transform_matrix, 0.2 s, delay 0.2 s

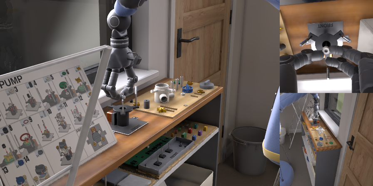R 650 207 965, 0 0 -100, 9 100 0, 6, tips 0 -17 159, 15 15 161, -15 9 159. Camera -175 1274 1427, 54 -78 -32, -82 -57 0
matrix: -0.996 0.090 -0.002 0.650 0.090 0.996 -0.004 0.207 0.002 -0.004 -1.000 0.965; gripper: 0.006; thumb: 0.000 -0.017 0.159; index: 0.015 0.015 0.161; middle: -0.015 0.009 0.159

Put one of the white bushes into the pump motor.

matrix: -0.996 0.090 -0.002 0.650 0.090 0.996 -0.004 0.207 0.002 -0.005 -1.000 0.956; gripper: 0.002; thumb: 0.000 -0.015 0.158; index: 0.015 0.010 0.159
